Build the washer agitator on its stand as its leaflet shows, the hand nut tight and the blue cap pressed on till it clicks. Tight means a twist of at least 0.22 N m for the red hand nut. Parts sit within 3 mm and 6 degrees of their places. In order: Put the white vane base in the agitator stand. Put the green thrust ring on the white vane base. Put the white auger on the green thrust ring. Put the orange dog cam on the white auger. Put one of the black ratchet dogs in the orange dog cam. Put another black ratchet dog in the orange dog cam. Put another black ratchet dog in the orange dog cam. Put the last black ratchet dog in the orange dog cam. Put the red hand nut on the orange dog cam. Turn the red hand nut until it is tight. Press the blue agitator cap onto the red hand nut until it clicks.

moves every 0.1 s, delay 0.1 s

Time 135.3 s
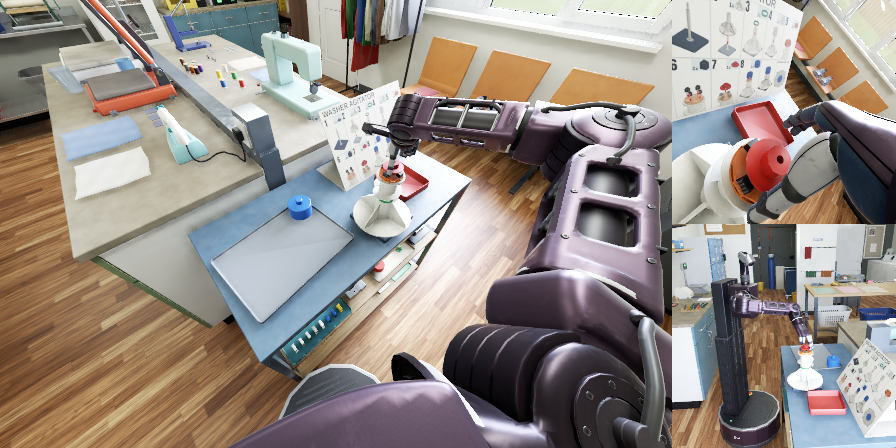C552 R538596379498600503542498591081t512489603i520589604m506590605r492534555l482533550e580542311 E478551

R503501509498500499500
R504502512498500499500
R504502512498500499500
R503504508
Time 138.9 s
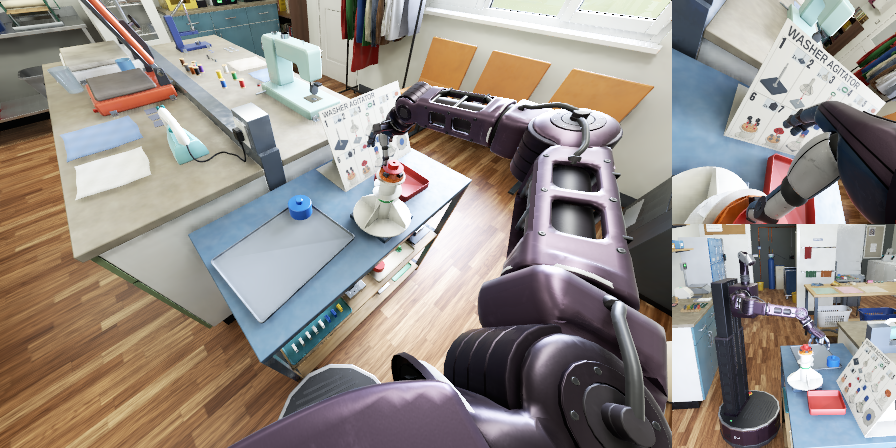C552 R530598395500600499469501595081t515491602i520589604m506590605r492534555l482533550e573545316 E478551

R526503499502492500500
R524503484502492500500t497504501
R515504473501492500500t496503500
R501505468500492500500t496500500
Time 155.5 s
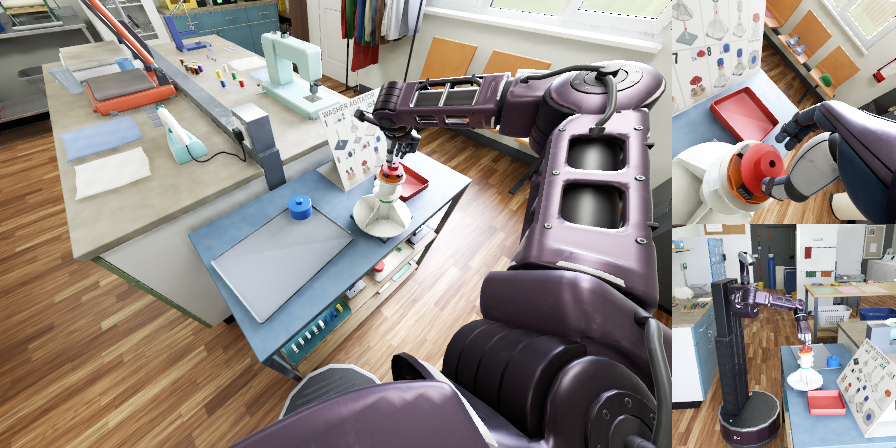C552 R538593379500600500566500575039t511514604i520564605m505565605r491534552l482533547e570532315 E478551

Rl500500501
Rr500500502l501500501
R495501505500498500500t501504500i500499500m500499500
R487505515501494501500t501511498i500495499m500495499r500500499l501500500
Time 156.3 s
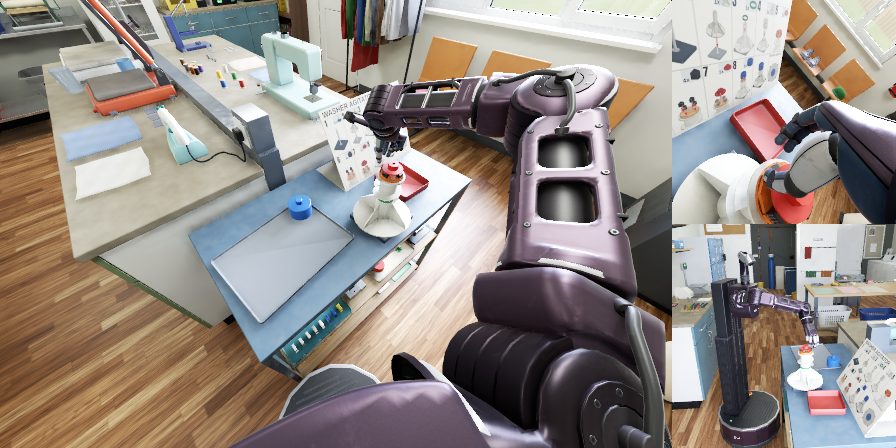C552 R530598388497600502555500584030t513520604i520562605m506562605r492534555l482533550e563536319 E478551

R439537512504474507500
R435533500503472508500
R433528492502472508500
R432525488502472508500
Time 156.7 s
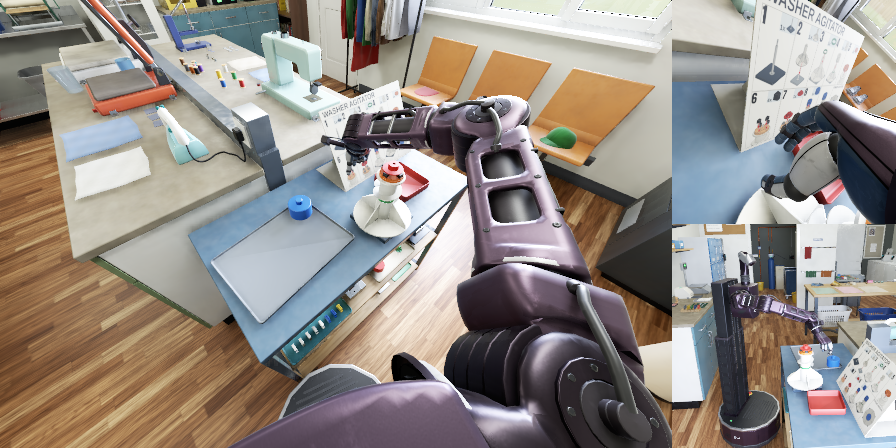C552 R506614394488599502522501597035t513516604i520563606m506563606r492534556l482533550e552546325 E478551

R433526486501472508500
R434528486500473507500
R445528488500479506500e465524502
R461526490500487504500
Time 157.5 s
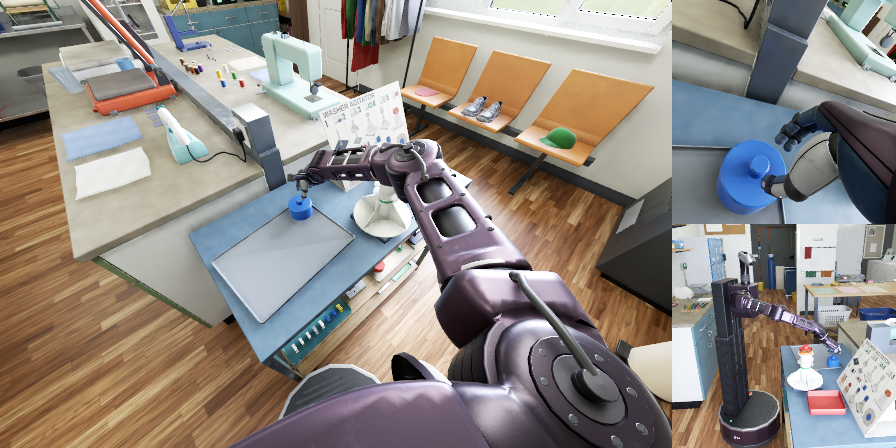C552 R469633387475597493472500596035t513516604i520563606m506563606r492534556l482533550e532563326 E478551

hold
R496508498
R493516497
R492518497
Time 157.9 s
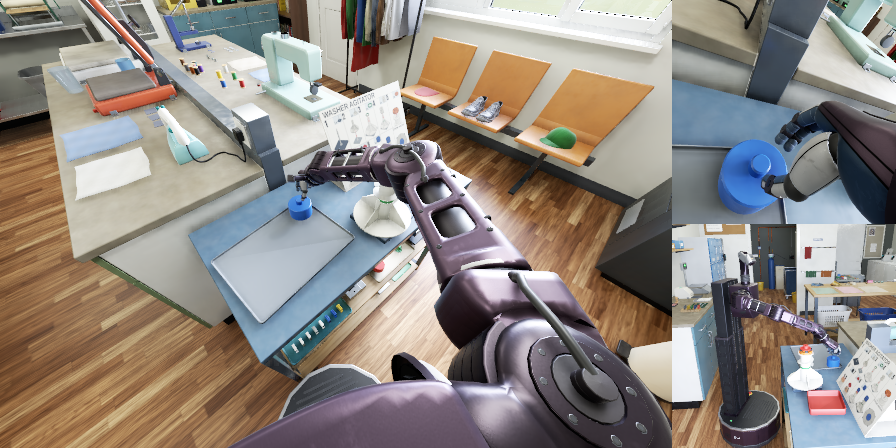C552 R469634387475597493472500596035t513516604i520563606m506563606r492534556l482533550e532564326 E478551

R493515497
R496509498
hold
hold
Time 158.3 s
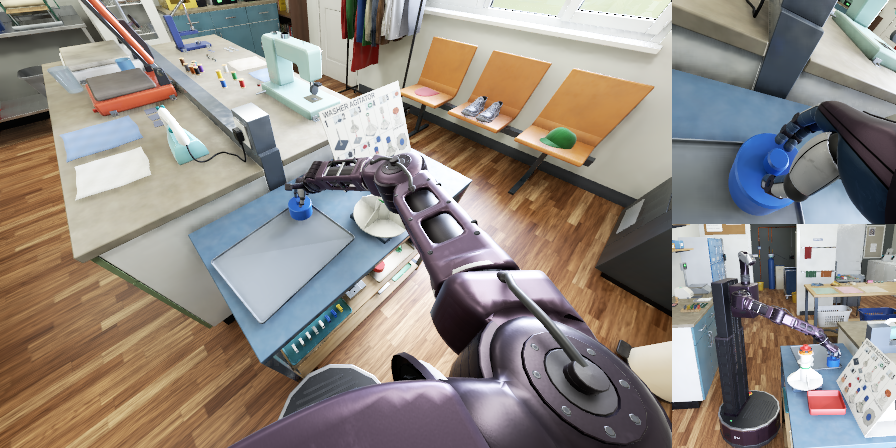C552 R466640387475597493472500596035t513516604i520563606m506563605r492534556l482533550e528569325 E478551

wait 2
Rt500504501i500494500m500495500
R499499498
Rt500505500i500494500m500495500
Rt500506500i500494500m500495500
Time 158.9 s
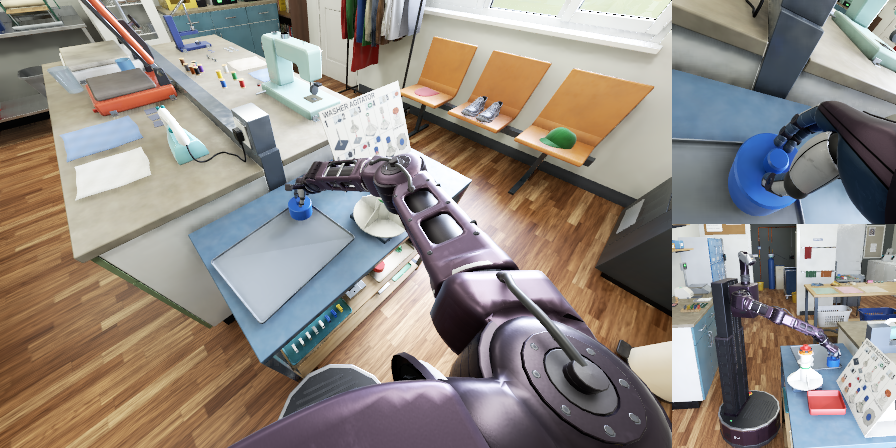C552 R466640387475597493472500596029t513518605i520559606m506560605r492534556l482533550e528569325 E478551

Rt500505500i500494500m500495500
Rt500505500i500494500m500495500
Rt500499500i500498500
Rt501509497i499495498m499496498r500500499l500500499
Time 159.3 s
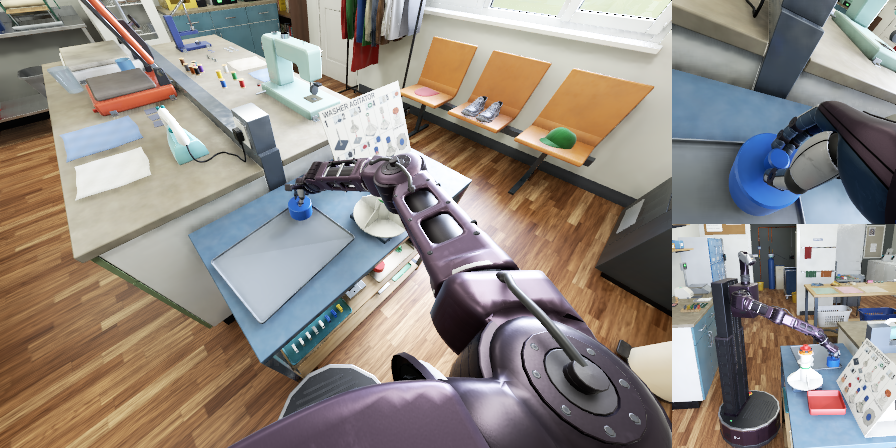C552 R466640387475597493472500596020t513522605i520553606m506555606r492534556l482533550e528568325 E478551

Rt502518494i498491497m499493497r500500497l500500498
Rt502525491i498489496m499491496
R500495499m500491496r500500498l501500498
R500487499i498488496m500490496r500500498l501501498
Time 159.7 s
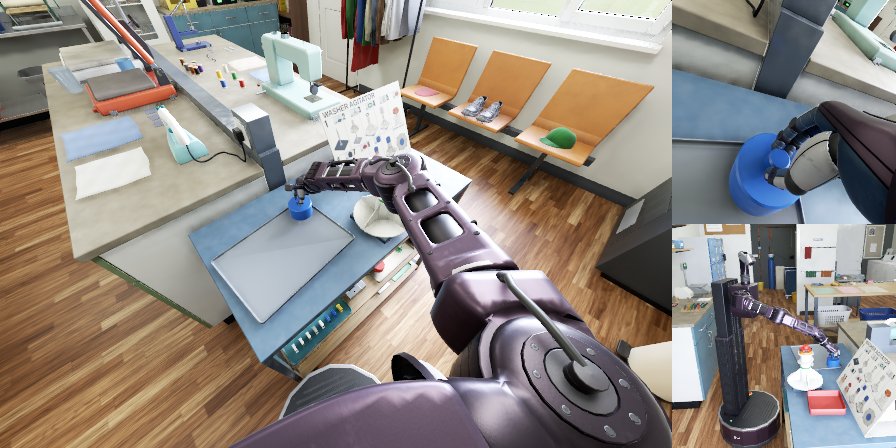C552 R466640387475597493472500596017t513524604i520553606m505554605r492534553l482533548e528569325 E478551

R503472498500501500500t502522492r500500498
R510457497500502500500r500500498l500500498e522466505
R522447496500504500500e533460504
R536445494500507499500r500500498l500500498
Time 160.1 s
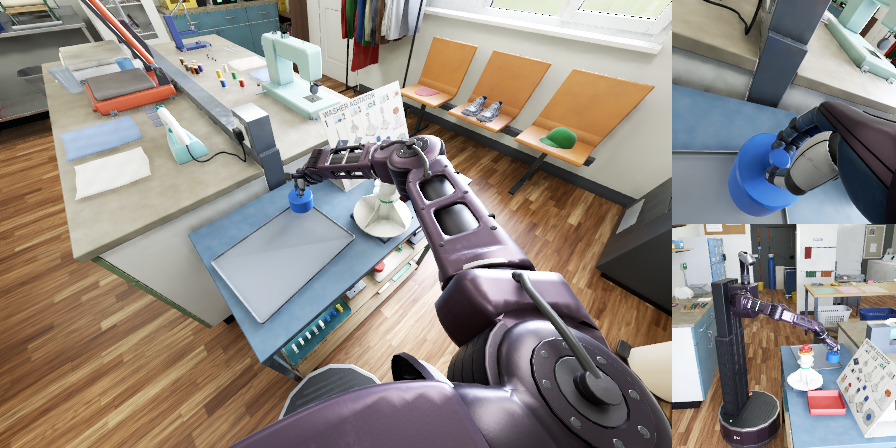C552 R469628386475597493474500597017t513524604i520553606m505554605r492534551l482534546e533561327 E478551

R547445493500509500500
R551447493500510500500
R551447493499510500500r500501498l500501498e549469484
R551447493499510499500e545471481
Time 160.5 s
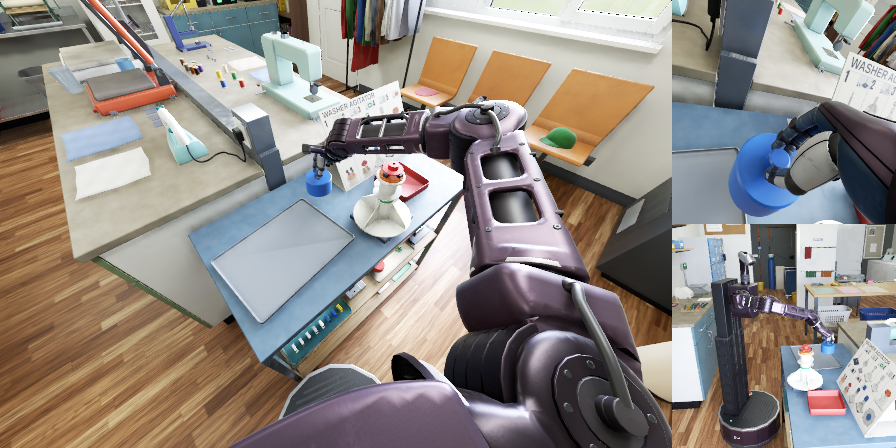C552 R487607384474597497486499599017t513524604i520553606m505554605r492534549l482534544e552547325 E478551

R552447493499510499500e543475478
R553448493499511500500
R555450492499511500500r499501499
R558454492500512500500
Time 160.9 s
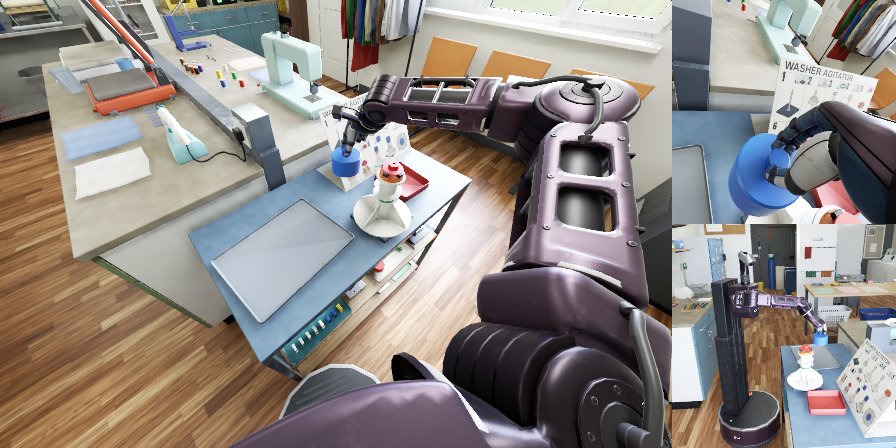C552 R508586382474596501501500600017t513524604i520553606m505554605r492535547l482535543e569537316 E478551

R561466491500512499500
R566479492500513499500
R555500493499511499500e529510476
R533521495499506500500e517510486
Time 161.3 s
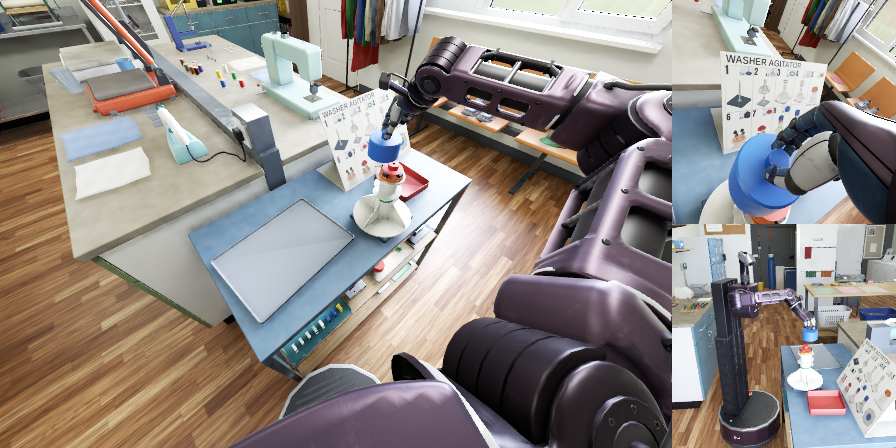C552 R533574380474596506518499598017t513524604i520553606m505554605r491535547l482535543e585536305 E478551

R512532498499503500500e508512495
R502532499e503512500
R500523499e501508501
Re501502499
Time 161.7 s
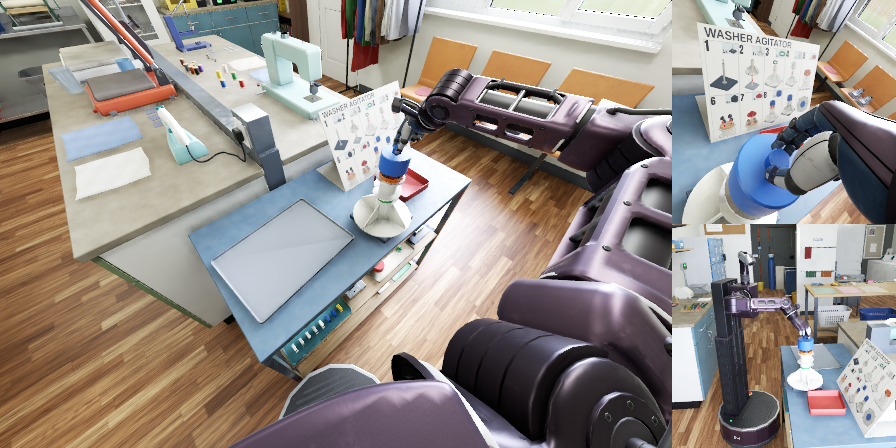C552 R538586379474597505522500598017t513524604i520553606m505554605r491535547l482535543e589541302 E478551

R500502499
hold
hold
R498499500
R498500500
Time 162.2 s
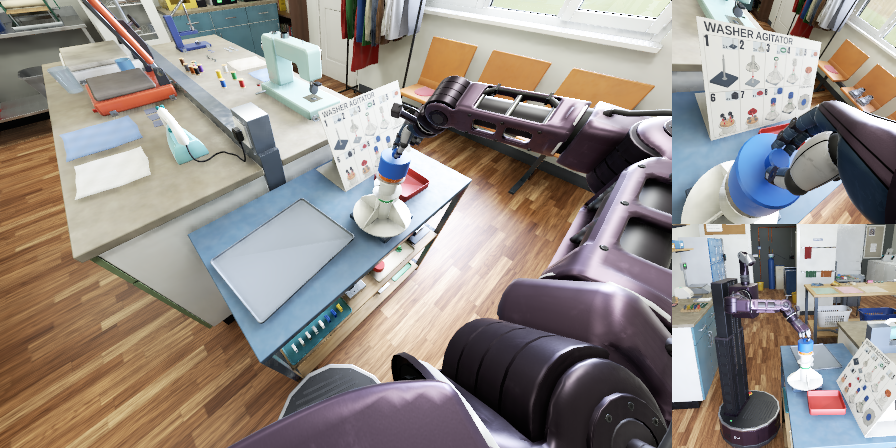C552 R538587379474597506522500598017t513524604i520553606m505554605r491535547l482535543e589541302 E478551

R498503500
R499506500
R499508499
R499507499
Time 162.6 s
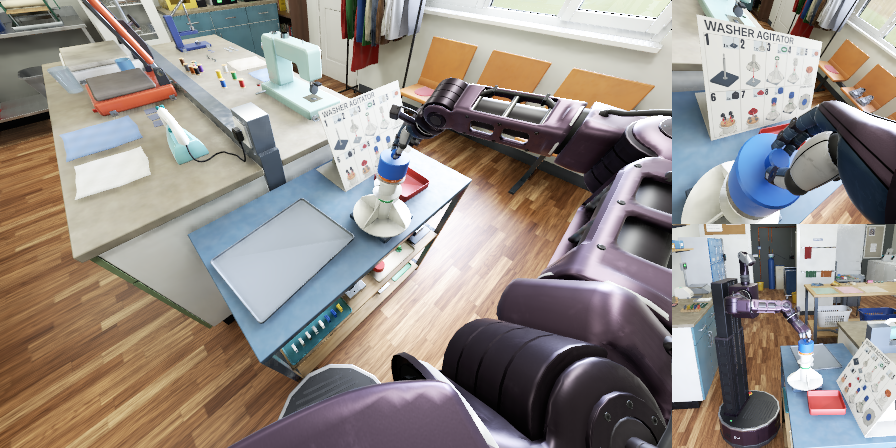C552 R538588379475597506522500598017t513524604i520553606m505554605r491535547l482535543e589541302 E478551

R499504499
hold
hold
Rt501522492i498487495r500501500
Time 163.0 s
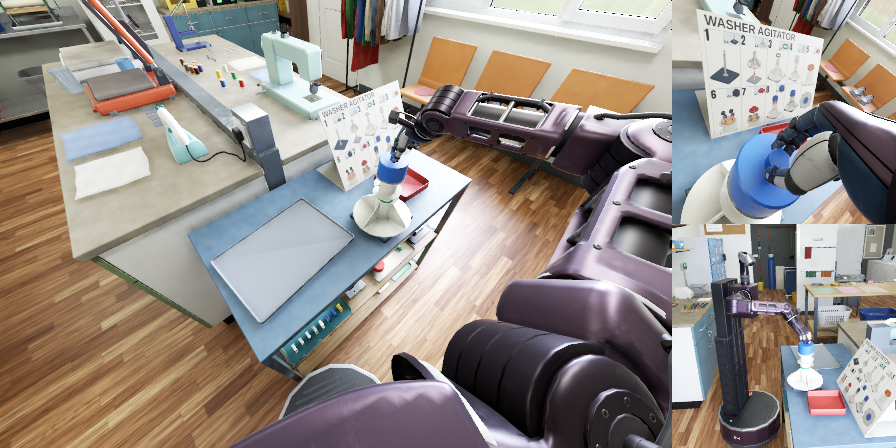C552 R538590379475597506522500598017t513524604i520553606m505554605r491535547l482535543e589542302 E478551

hold
R500501499
R500504499
R499507499
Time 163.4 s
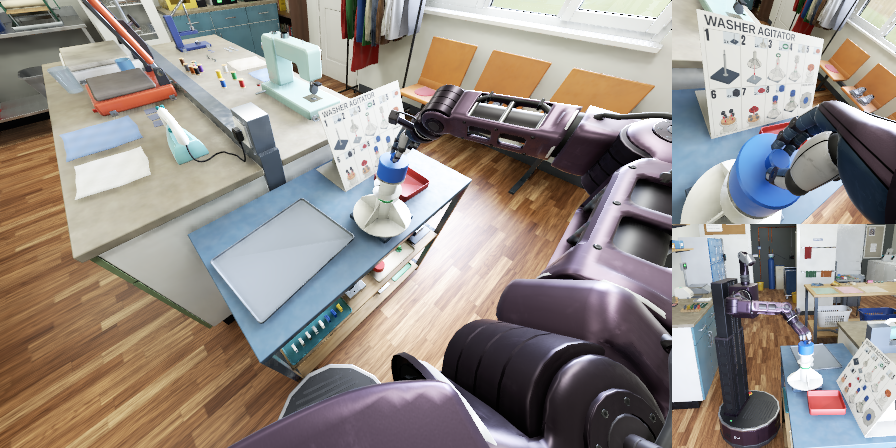C552 R538591379475597506522500598017t512524604i520552605m505554605r491536547l482535543e589542303 E478551

R499509499
R500510499
hold
hold
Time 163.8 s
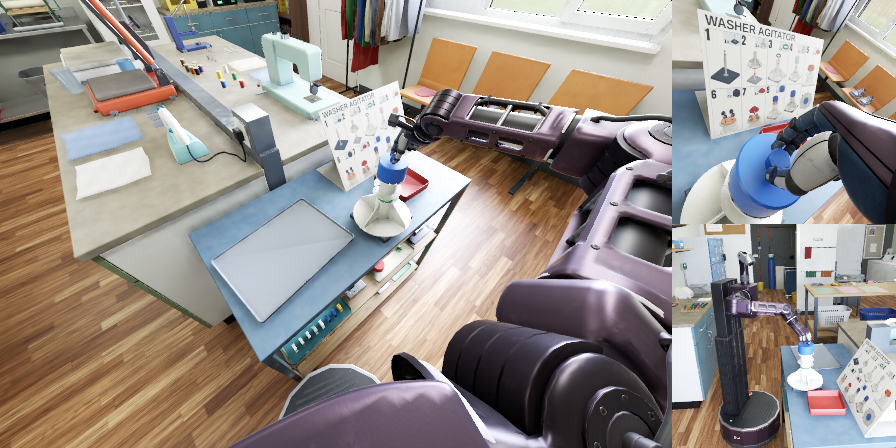C552 R538592380474596507522499598016t512524604i520552605m505554604r491536547l482535543e589543303 E478551

R500504500t502526490i498487495m499489496
R500500500t503530487i497484494m499487495
R500497500t504531486m499486494
R499494499i497483493
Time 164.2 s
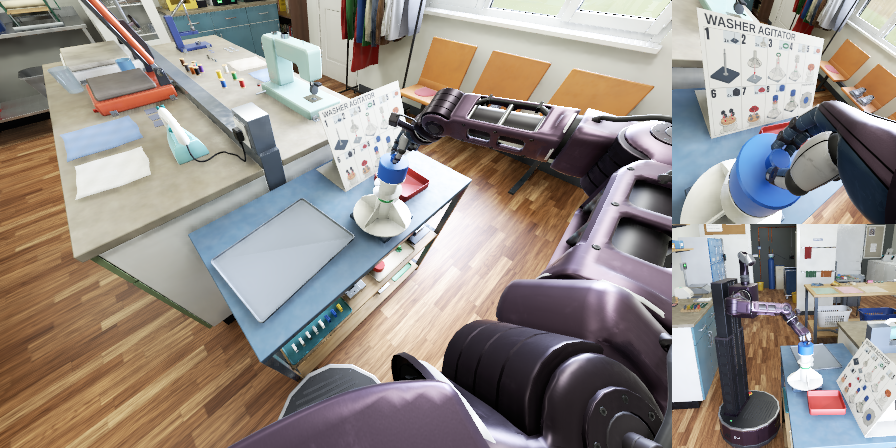C552 R538591380475597506522500598016t512524604i519552605m504553605r491536547l482535543e589542303 E478551

R499493499
hold
hold
hold
R499497499t502517495i499491497m501493497
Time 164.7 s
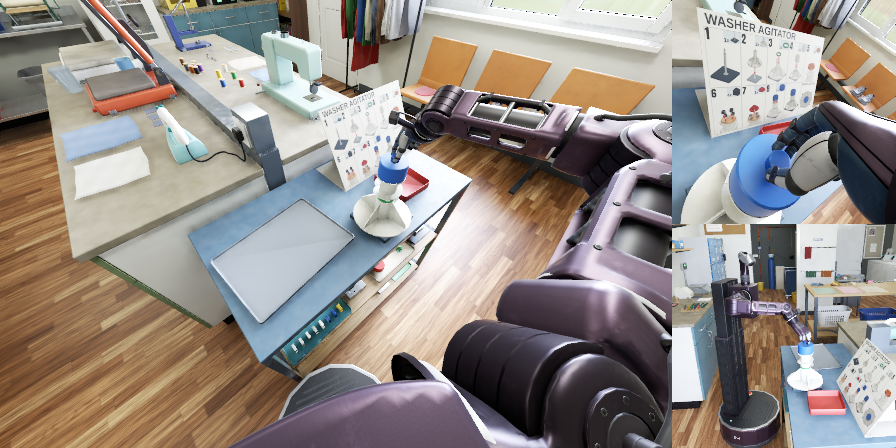C552 R538591379475597505522501598016t512524604i519552605m504553605r491536547l482535543e589542302 E478551

R499499499t500501500i500499500m500499500
Rt500498500i500502500m500502500
Rt500496500i500504500m499504500
Rt501492499i500511499m500510499r500500501l500500501
R500499499i500510500m501509500r500497503l501498502
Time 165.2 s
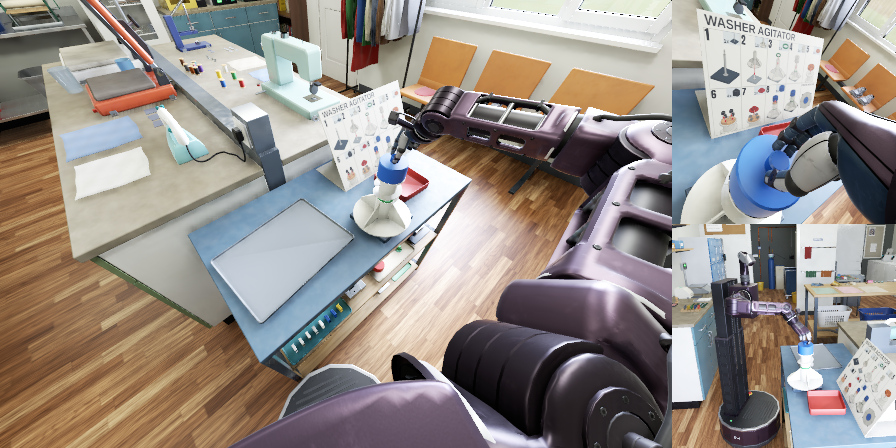C552 R538591379474597506522500598022t511521605i519554606m504555605r491536547l482535543e589542303 E478551

R501493499t501496500m501505500r500499504l500498504
R502486498i501502500r500498504l500499503
R502484498t500501501i501500500m501500501r500500505
R502486498t500501500m501500500l500501503
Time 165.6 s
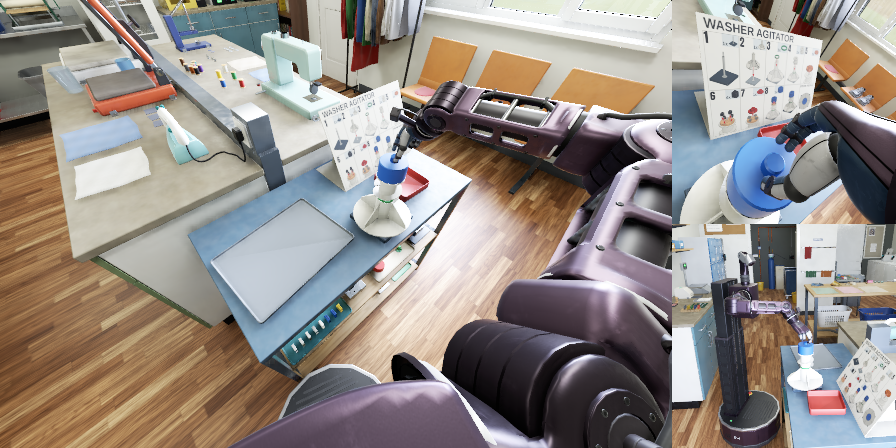C552 R539588379475597506522500598037t512514604i519564606m504563605r491534551l482533546e589542302 E478551

R501491499
Rr500500502l501500501
Rl501500501
hold
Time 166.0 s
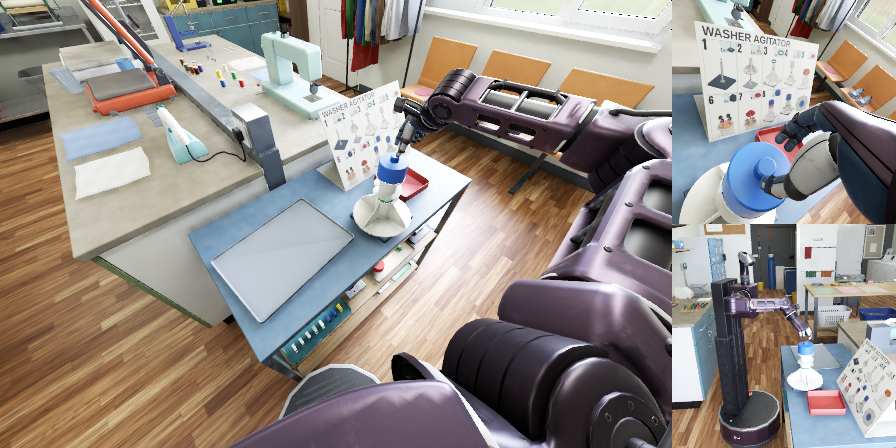C552 R539584379474597506522500598036t513515604i520564605m505563605r491534555l482534549e590541301 E478551

Rl500499501
R504495496501502502500t500488500i500512500m500512500
R514488490502507506500t500487500i500513500m500513500
R527485482504514512500
R540488474507520518500m500504500
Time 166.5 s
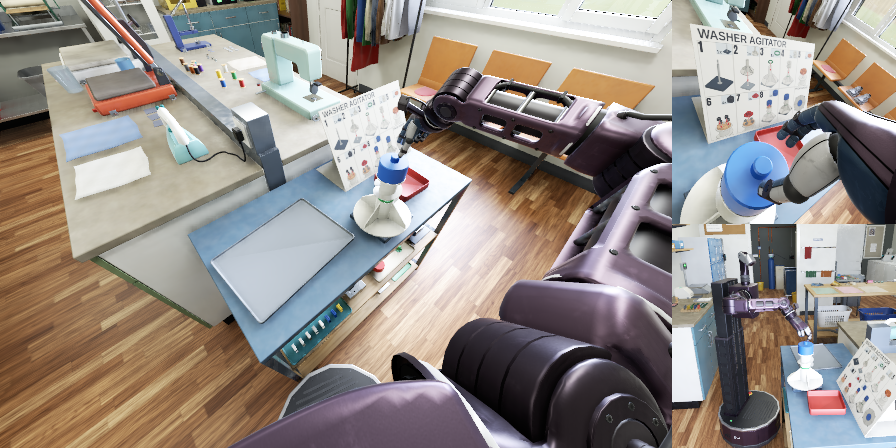C552 R542583378472596508526500597054t512507605i520573606m505572605r491534556l482533550e592542299 E478551

R547494469510524521500
R549496467512527522500
R546497468513526520500e520543442
R544497469514525518500e512545443
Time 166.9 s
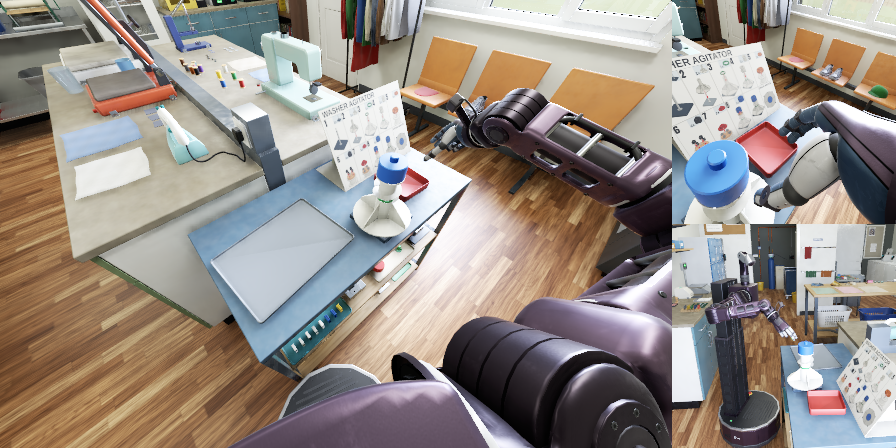C552 R558579368453583531555499584062t513502604i520576606m505576605r491534556l482533550e604555279 E478551

R537498474513521515500
R527499481511516511500
R516500489507510506500
hold
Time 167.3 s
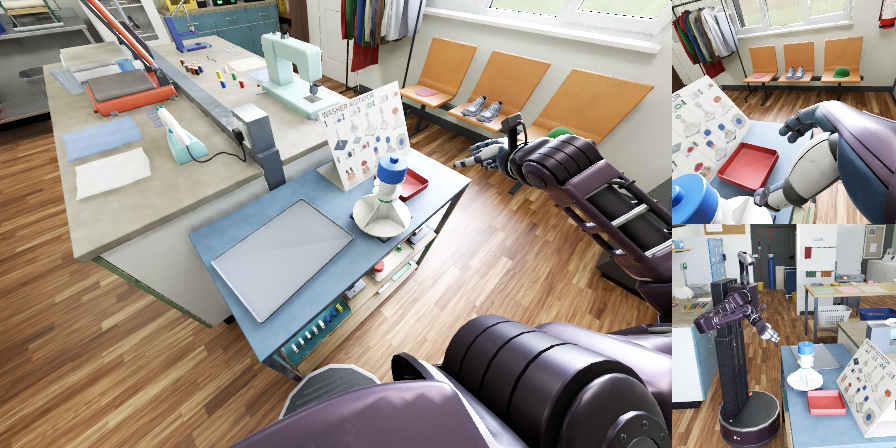C552 R574578358451564559577500564062t513502604i520576606m505576605r491534556l482533550e607571260 E478551

hold
hold
hold
hold
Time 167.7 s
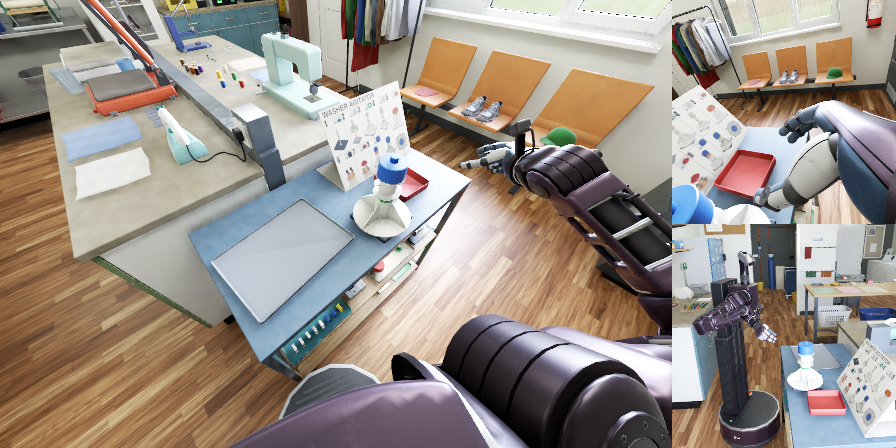C552 R576578357452561563579500561062t513502604i520576606m505576605r491534556l482533550e607573258 E478551

hold
hold
R499500501
hold
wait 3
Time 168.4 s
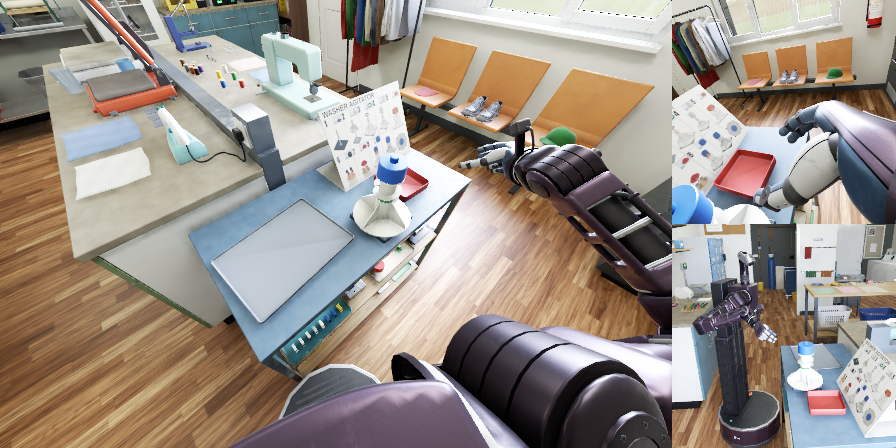C552 R576578357452561563579500561062t513502604i520576606m505576605r491534556l482533550e607572258 E478551

hold
hold
hold
hold
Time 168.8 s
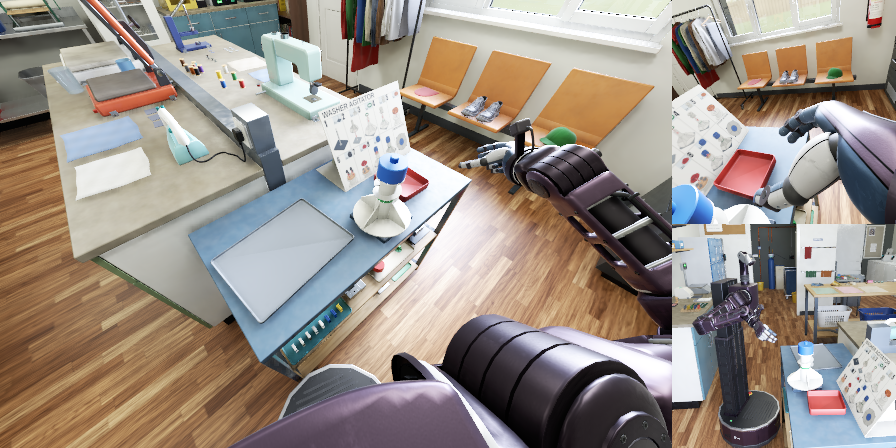C552 R576578357452561563579500561062t513502604i520576606m505576605r491534556l482533550e607572258 E478551

hold
hold
hold
hold
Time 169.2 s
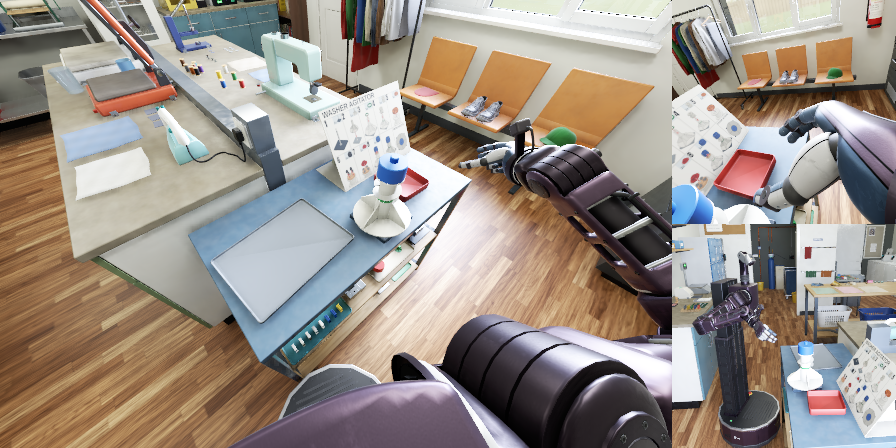C552 R576578357452561563579500561062t513502604i520576606m505576605r491534556l482533550e607572258 E478551

done
